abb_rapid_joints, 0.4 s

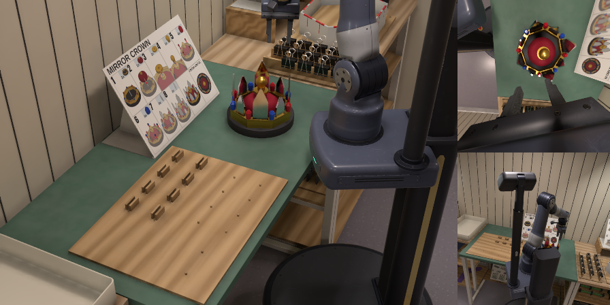R joints 60 17 101 0 63 -144, 239 -313 268, 0 0 -100, 99 -11 0, 48. Torso joints 578. Base. Camera 455 1448 1119, -3 -81 -59, -100 4 -1
MoveAbsJ [60.3,16.5,100.5,0.1,62.8,-144.2], vmax, fine, tool0;
g_MoveTo 47.7;
Set_torso [578.3];
Set_base [0.0,0.0,0.0];

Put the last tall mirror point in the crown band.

MoveAbsJ [60.0,17.1,94.9,0.1,67.8,-143.9], vmax, fine, tool0;
g_MoveTo 79.7;
Set_base [-0.1,0.1,0.0];
